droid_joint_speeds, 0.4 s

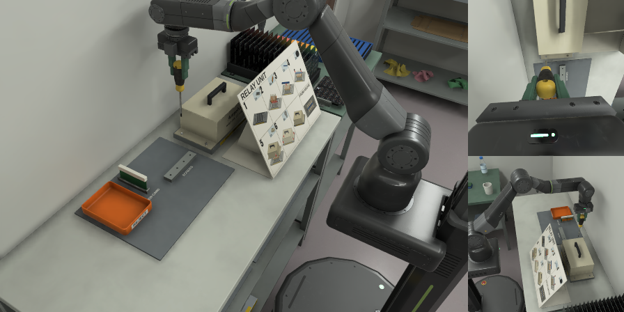R joints -7 54 42 0 84 97, 734 18 265, -1 0 -100, -100 -1 1, 31. Torso joints 527. Base. Camera 74 901 934, 34 -66 -68, -87 -50 5

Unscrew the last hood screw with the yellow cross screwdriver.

[0.00, 0.07, 0.15, 0.00, -0.22, 0.04, 0.80, 0.000, 0.000, 0.000, 0.000]
